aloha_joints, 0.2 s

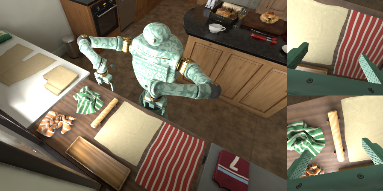R joints 118 48 -95 115 -111 114 -150, 422 -199 1095, 0 0 -100, 0 100 0, 110. L joints 125 42 -98 108 -106 115 -154, 439 185 1131, -1 0 -100, 0 100 0, 110. Torso joints 321. Base. Camera 883 345 1920, -51 -27 -81, -49 87 2
[2.175, 0.741, -1.715, 1.877, -1.852, 2.015, -2.685, 1.00, 2.067, 0.833, -1.665, 2.014, -1.938, 1.991, -2.623, 1.00, 0.321, 0.000, 0.000, 0.000]

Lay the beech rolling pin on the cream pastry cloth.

[2.204, 0.749, -1.708, 1.894, -1.840, 2.027, -2.679, 1.00, 2.095, 0.838, -1.656, 2.031, -1.930, 2.009, -2.617, 1.00, 0.296, 0.000, 0.000, 0.000]
